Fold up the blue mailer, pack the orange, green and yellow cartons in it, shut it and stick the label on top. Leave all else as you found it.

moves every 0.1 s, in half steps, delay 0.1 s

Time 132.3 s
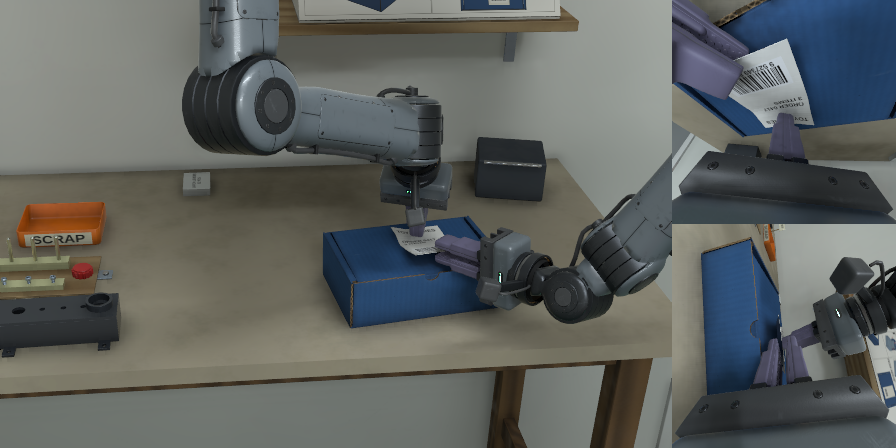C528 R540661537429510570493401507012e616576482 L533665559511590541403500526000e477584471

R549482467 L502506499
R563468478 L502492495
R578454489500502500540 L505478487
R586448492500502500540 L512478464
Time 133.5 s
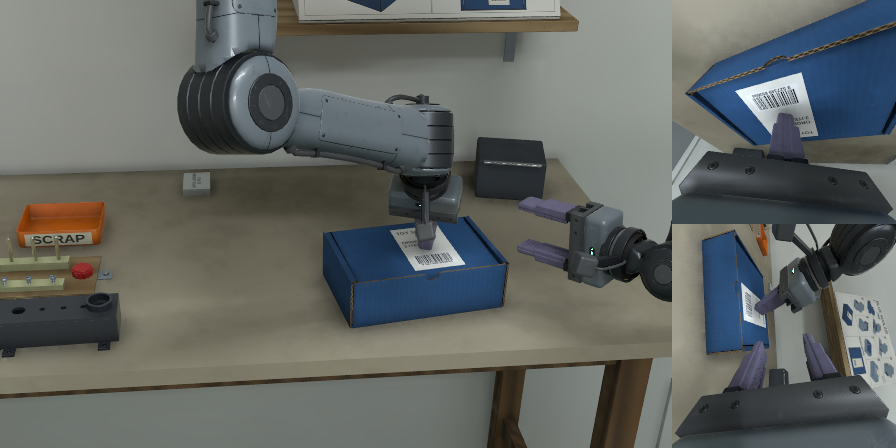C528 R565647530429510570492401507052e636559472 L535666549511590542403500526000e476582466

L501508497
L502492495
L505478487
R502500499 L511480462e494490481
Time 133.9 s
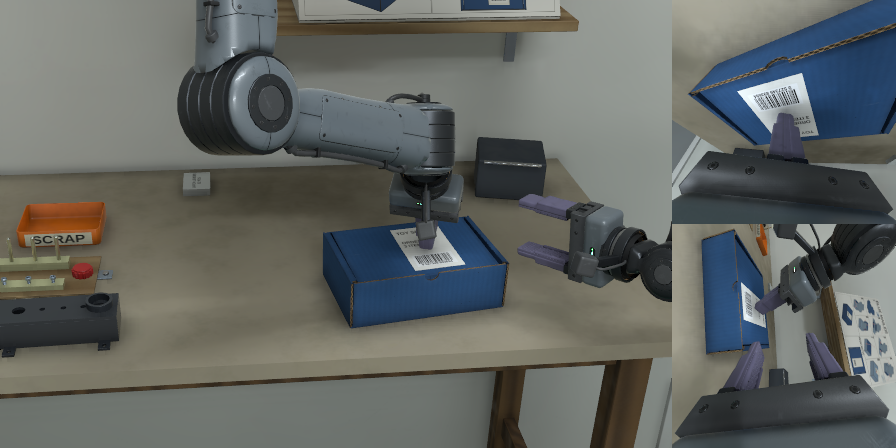C528 R566647530429510570492401507060e636559472 L536664549511590541403500526000e476582466

L516494442e495486474
L513510455e499492483
L504520485
L498522501
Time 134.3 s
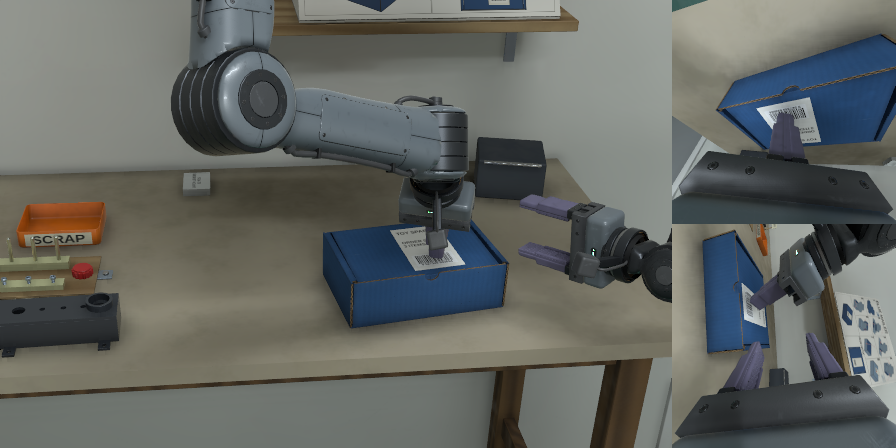C528 R566647530429510570492401507060e636559472 L538664540511590541403500526000e476580462

L500518500
L501512497
hold
hold
L499478498
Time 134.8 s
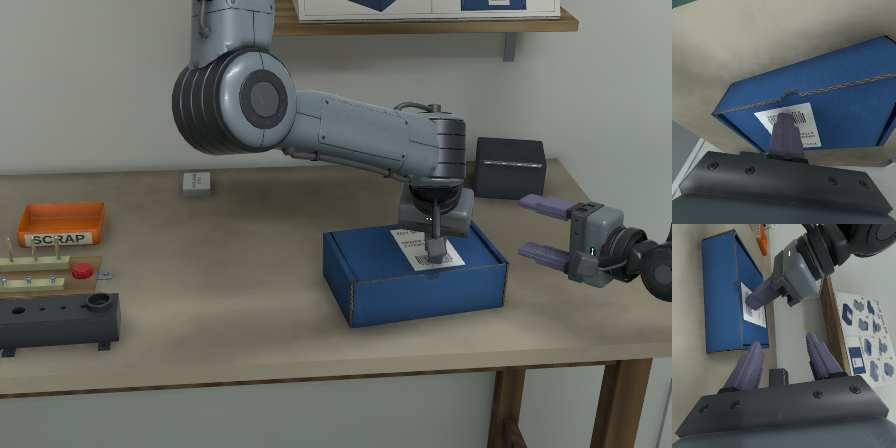C528 R566647530429510570492401507060e636559472 L538666540511590542403500525000e476580462

L495448494498500501540
L479434479500500500540
L460440459500500500540
L446448448500500500540
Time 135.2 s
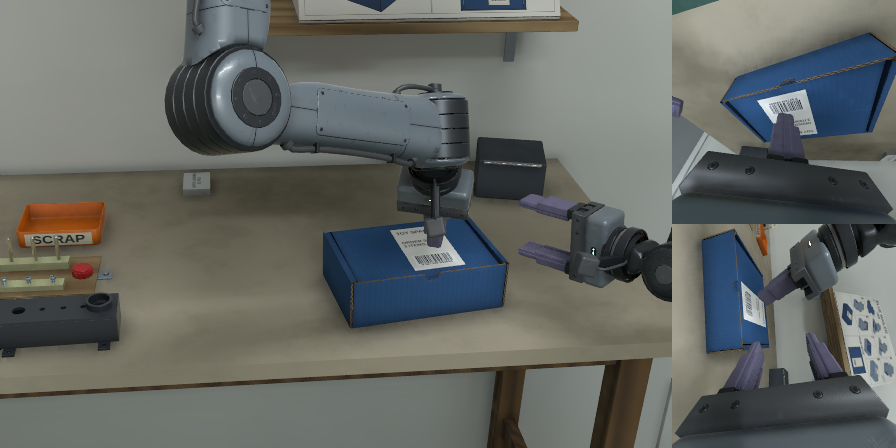C528 R566647530429510570492401507060e636559472 L536657538511590541403500526000e473578458

L442452445500500500540
L442452445500500500537
L446456448
L467474467
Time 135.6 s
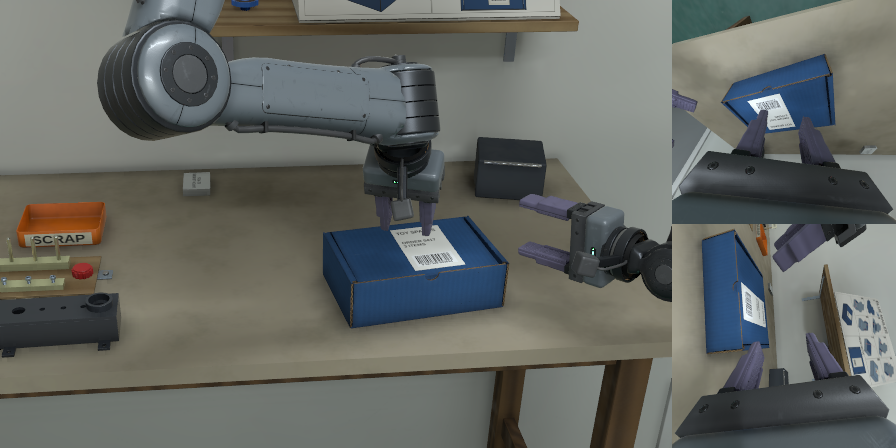C528 R566647530429510570492401507060e636559472 L524646526511591541403500526052e459569449

L491492489
hold
hold
hold
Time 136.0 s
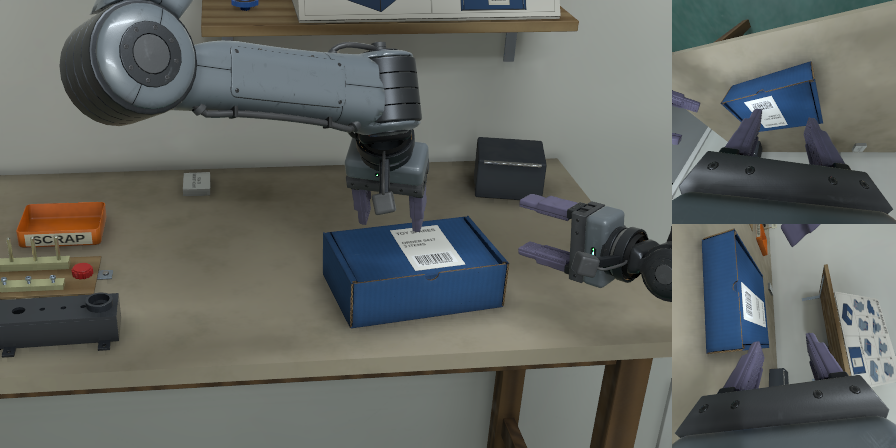C528 R566647530429510570492401507060e636559472 L520642522511591541403500526060e454565446

hold
hold
hold
hold
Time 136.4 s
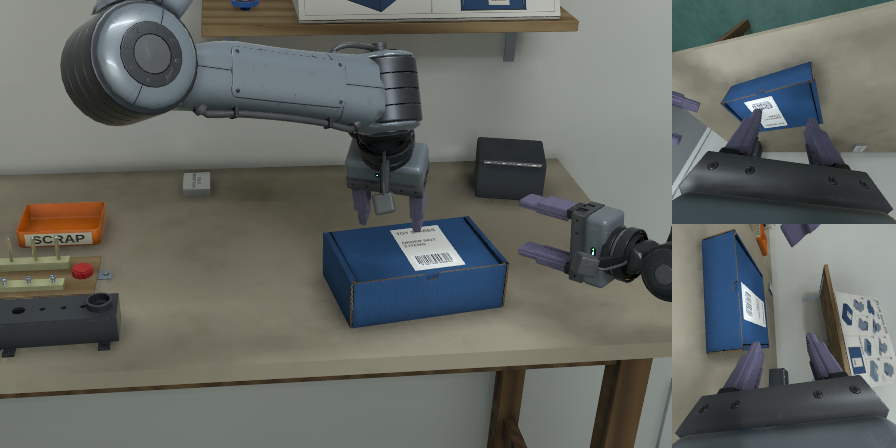C528 R566647530429510570492401507060e636559472 L520642522511591541403500526060e455565446

hold
hold
hold
hold
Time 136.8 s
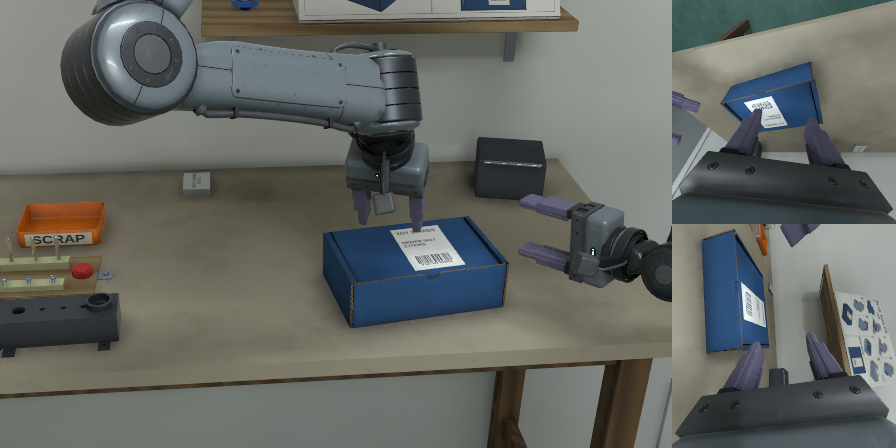C528 R566647530429510570492401507060e636559472 L520642522511591541403500526060e455565446

done
